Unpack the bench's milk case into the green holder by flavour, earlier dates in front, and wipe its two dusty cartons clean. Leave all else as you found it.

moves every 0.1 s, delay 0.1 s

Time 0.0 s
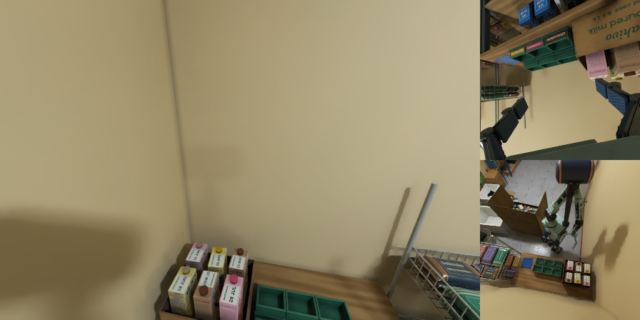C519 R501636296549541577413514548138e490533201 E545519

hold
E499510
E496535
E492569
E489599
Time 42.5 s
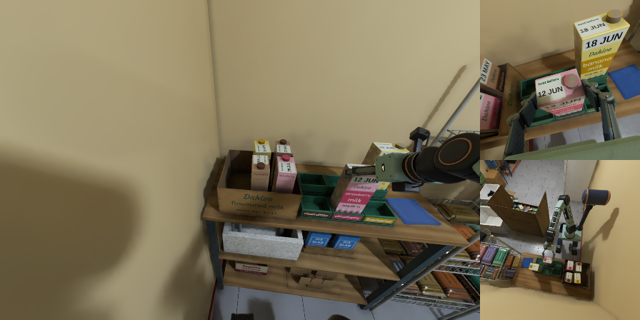C536 R594589351509571570599500488088e563517221 E504535

R500502499
hold
hold
R499502499500500500514
R499501500500500500507
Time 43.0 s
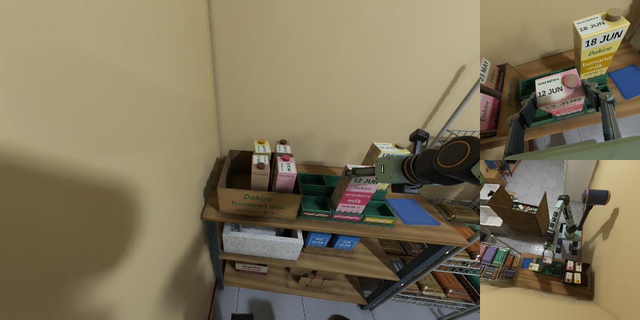C536 R595590351509571570599500488089e563517221 E504535

hold
hold
hold
hold
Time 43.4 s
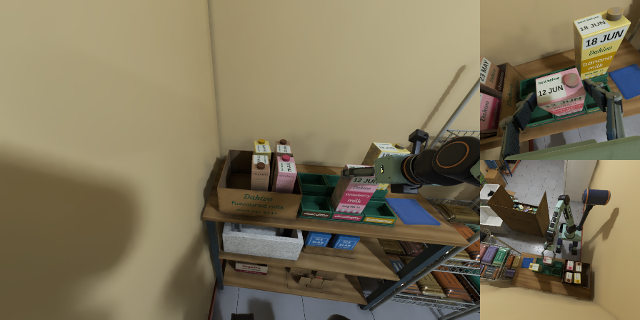C536 R594590351509571570599500488103e563517221 E504535

hold
hold
hold
R500485500
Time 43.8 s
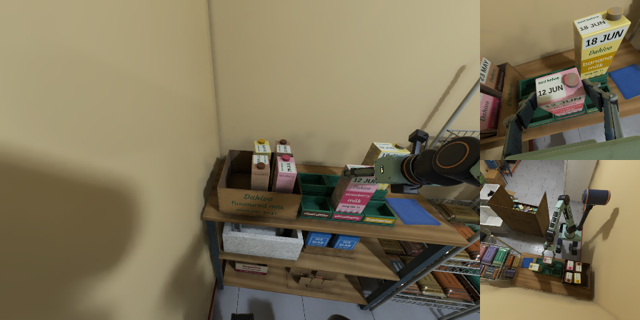C536 R594590351509571570599500488096e563517221 E504535

R502470500
R508462499
R516464498500501500460
R529471497500502500460e510504499
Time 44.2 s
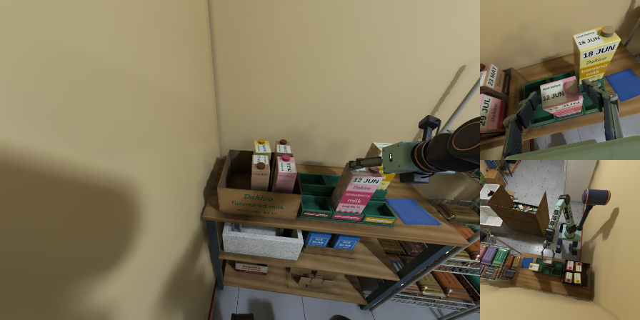C536 R597577351509571570599500488096e562517219 E504535

R541480496500502500460e518506502
R551489495501501500465e521507504
R551499494501501500500e522507505
R550509493501502499500e524509504
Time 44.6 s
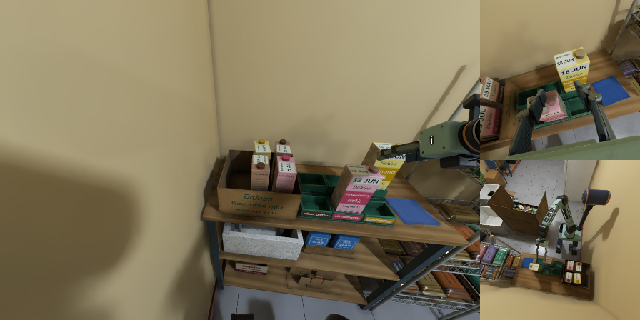C536 R615570349510570571599500486051e571520221 E504535

R548518494501503499500e524512503
R544527494501503499500e524514502
R540534494500503499500
R536539494500503499500
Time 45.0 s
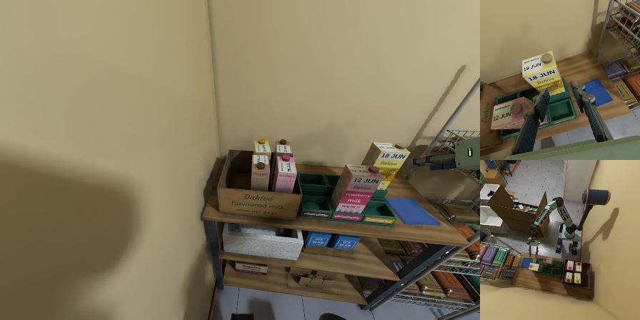C536 R637581346512570571598500483050e582526222 E504535

R532542495501503499500
R529543496
R527545496501502500500
R526546496500502500500
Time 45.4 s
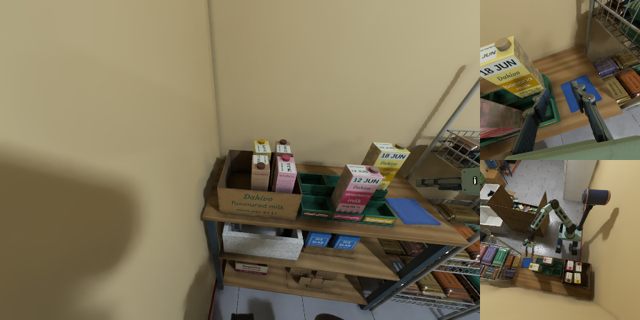C536 R651599345514569571598501480050e594535222 E504535

R524545497500502499500
R519540499500502499500
R514532500
R507518500
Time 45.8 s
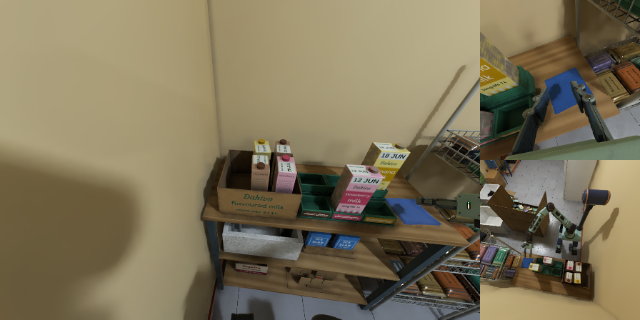C536 R660617344516568571598500478050e602544223 E504535

R502506500
hold
hold
R503508510
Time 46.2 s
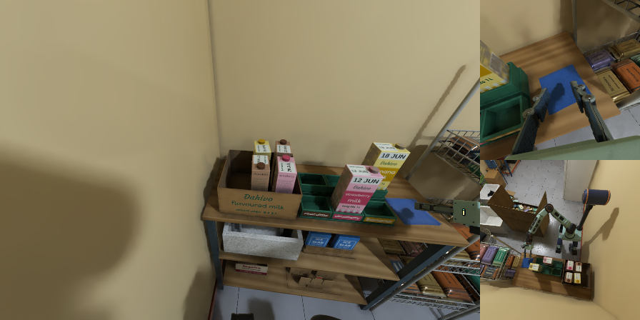C536 R660618344516568571597500478050e603544224 E504535

R506517519500501500500
R507525525
R506526523
R505524517
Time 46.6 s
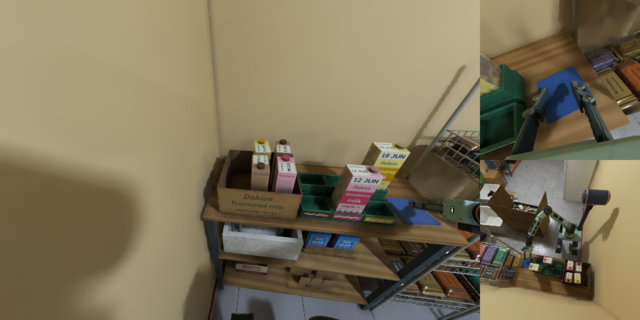C536 R662626352517568571597500477050e609549233 E504535

R502519509
R501510503
hold
hold
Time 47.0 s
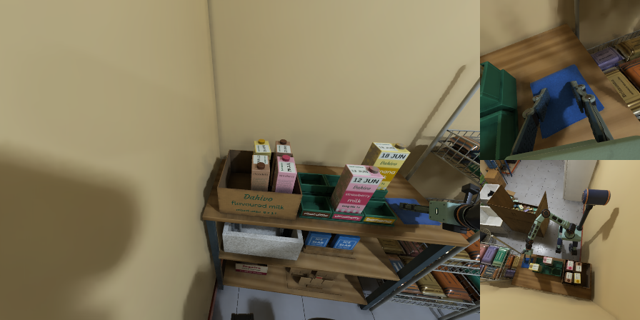C536 R664633356517568571597500477050e611551236 E504535

hold
R500501500500500500490
R500501500500500500490
R500501500500500500490
R500501500500500500490
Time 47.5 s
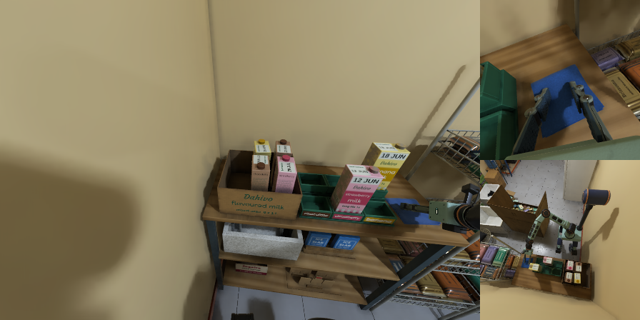C536 R663633356517568571597500477038e611551235 E504535

R500501500500500500490
R500501500500500500490
R500501500500500500490
R500501500500500500490
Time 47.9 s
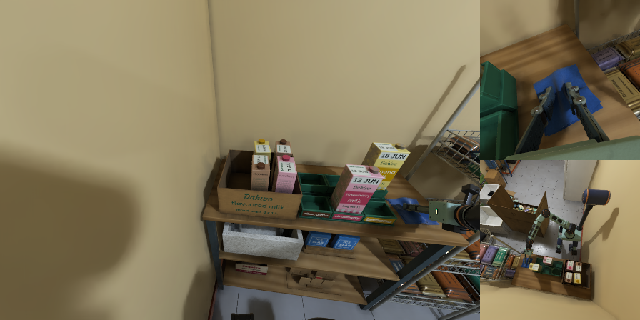C536 R663633356517568571597500477020e611551235 E504535

R500500500500500500491
R501500500499500500493
R500500500499500500495
hold
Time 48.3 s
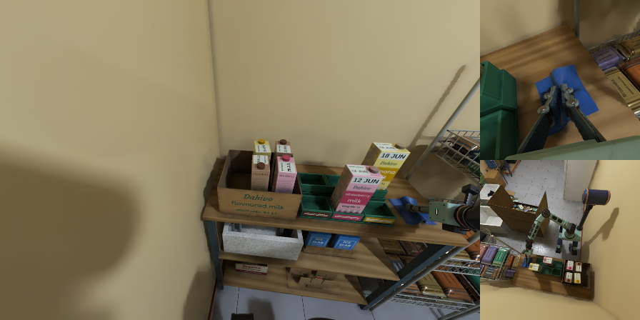C536 R663633356517569571597500477005e611551236 E504535

R500500500
hold
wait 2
R500500500500500500490
hold
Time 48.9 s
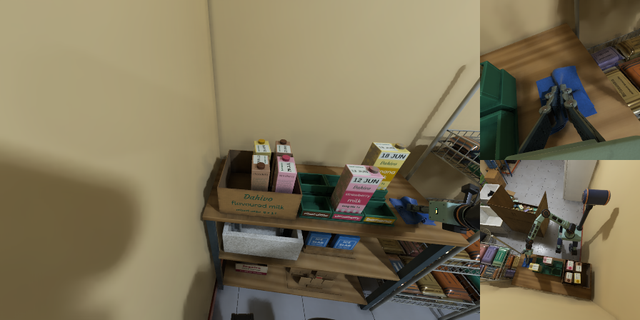C536 R663633356517569571597500477003e611551236 E504535

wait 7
R500501500
hold
hold
hold
R497486498
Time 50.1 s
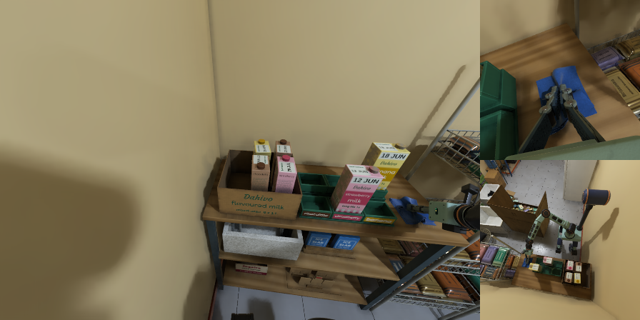C536 R663633356517569571597500477003e611551236 E504535

R492471496
R486458493500499500500
R481455492500498500500
R477454491500497500500
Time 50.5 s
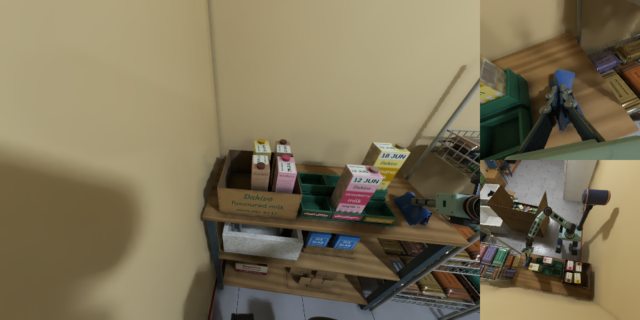C536 R658617353516569571597500478003e603542231 E504535

R475455491
R473454492500497501500
R471455493500497501500
R471457496500497501500
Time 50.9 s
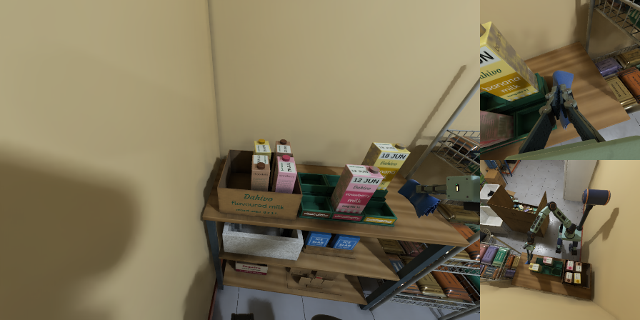C536 R644595349514569571598500481003e592533225 E504535

R468457498500496500500
R465460502500496500500
R462463505500497501500
R457469507500497501500
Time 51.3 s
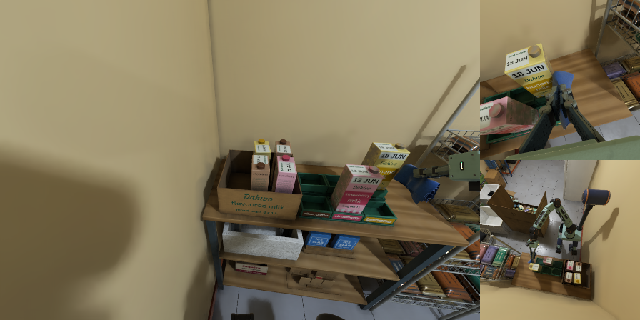C536 R631580349511569571599499485003e581525222 E504535

R454475507500497501500
R451483506500497501500
R451491504
R459501503500498500500
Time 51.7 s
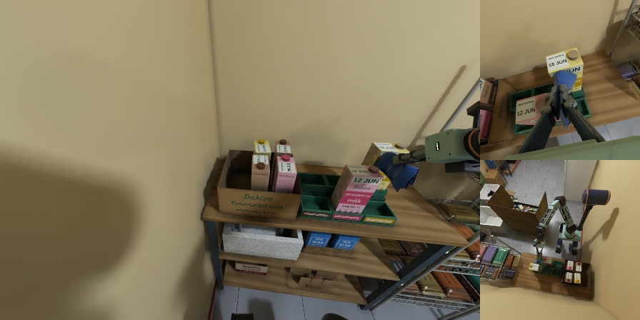C536 R610573351509570571599500488003e569519221 E504535

R471507502
R484506501501498501500
hold
hold
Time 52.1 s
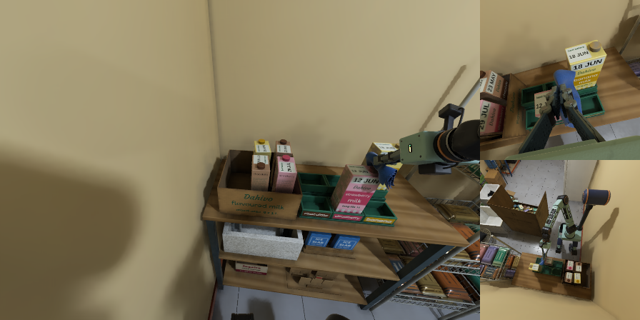C536 R602575352507569572600500490003e567519219 E504535

hold
hold
R489499501498504500500
R476499501496507501500
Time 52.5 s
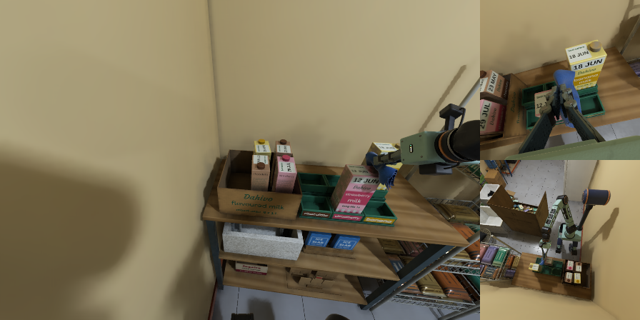C536 R600575352508570571599500488003e564518220 E504535

R466501502494511501500
R464503501493513502500
R463504503493514502500
R466506503494513502500
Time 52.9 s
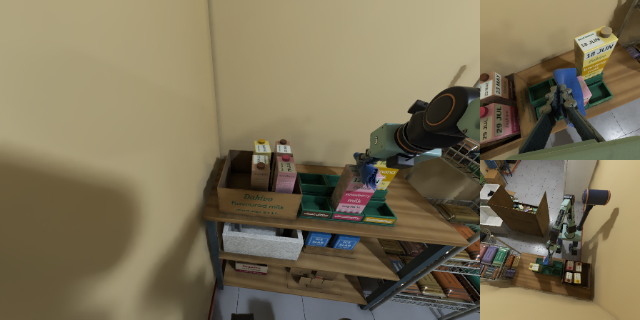C536 R585576352520577561595500470003e547511226 E504535

R472511503495509502500
R481517501497504502500
R492527500499501501500
R500535500
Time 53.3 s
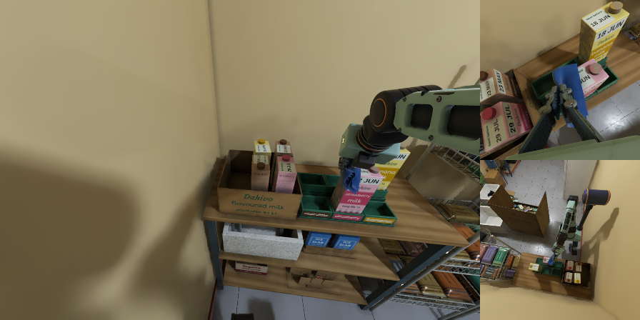C536 R577584353523580555592500461003e542509230 E504535

R502542500
R501546500
R500546499
R499543499
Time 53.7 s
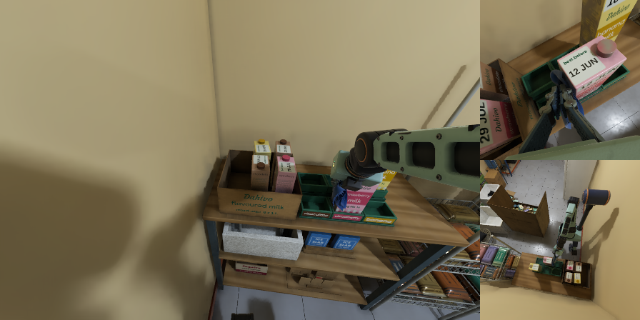C536 R578603353523580555592500461003e540507238 E504535

R500538499
R500528499
R500501499
R500476500
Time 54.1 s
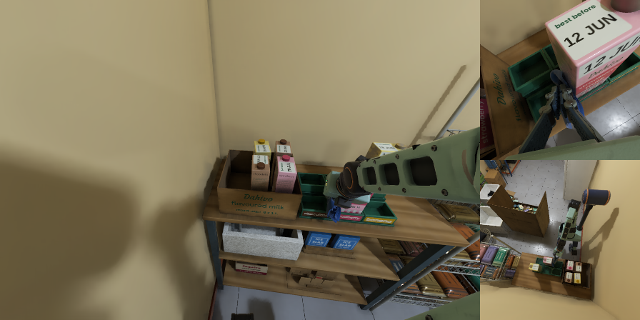C536 R578614352523580556592500461003e539507245 E504535

R500460500e508503471
R500455501
R501452501
R499453501
